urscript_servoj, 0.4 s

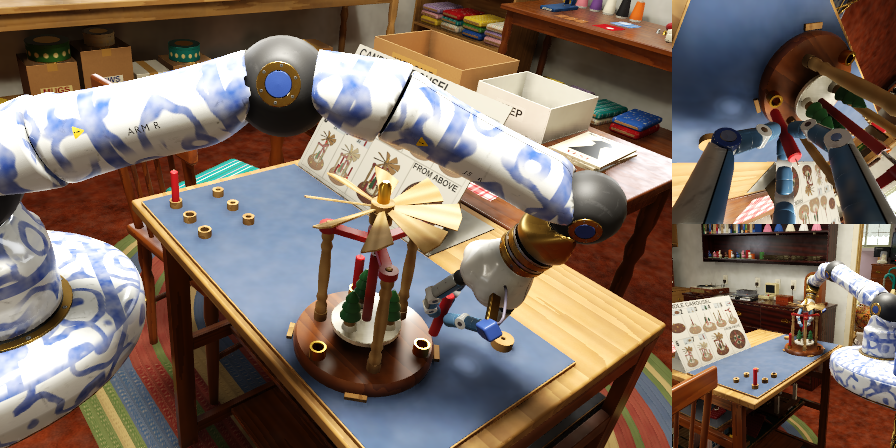R joints 23 65 -24 49 40 95 -149, 558 -220 113, -12 49 -86, -21 84 51, 9, tips 0 -13 145, 12 7 146, -10 6 146. Torso joints 519. Base. Camera 82 -640 606, 48 70 -52, 85 -52 9
servoj([0.4098, 1.1321, -0.4219, 0.8618, 0.6935, 1.6630, -2.6040])
rq_move(238)
set_thumb([0.000, -0.013, 0.145])
set_index([0.012, 0.007, 0.146])
set_middle([-0.010, 0.006, 0.146])
set_torso([0.519])
set_base([0.000, 0.000, 0.0000])

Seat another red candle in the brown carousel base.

servoj([0.3669, 1.0901, -0.4341, 0.9914, 0.6892, 1.5904, -2.6458])
rq_move(255)
set_thumb([0.000, -0.005, 0.142])
set_index([-0.001, 0.001, 0.139])
set_middle([0.001, 0.001, 0.140])
set_base([0.000, 0.000, -0.0002])
